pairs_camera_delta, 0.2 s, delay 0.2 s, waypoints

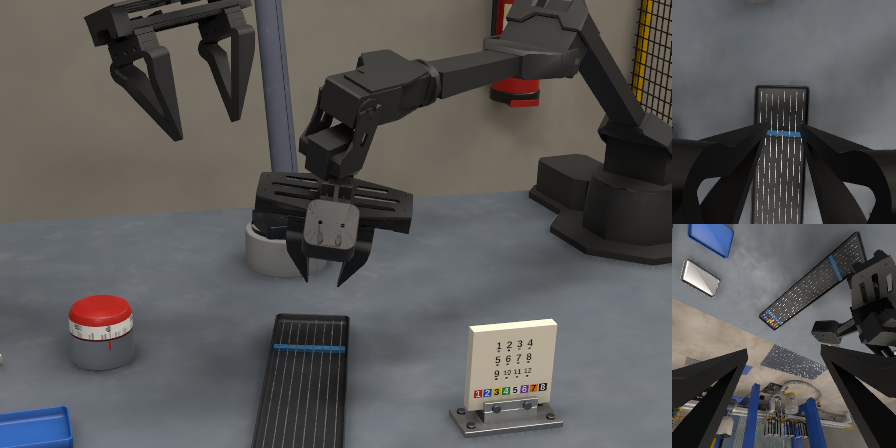R -108 -90 928, 30 94 13, 62 -30 73, 66. L -12 52 1136, -12 80 58, 99 14 1, 30. Camera 532, 2 -94 -35

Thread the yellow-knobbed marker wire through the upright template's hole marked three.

L: position x=-11 y=+26 z=+3 rotation rx=+0.6 ry=+0.4 rz=+0.8
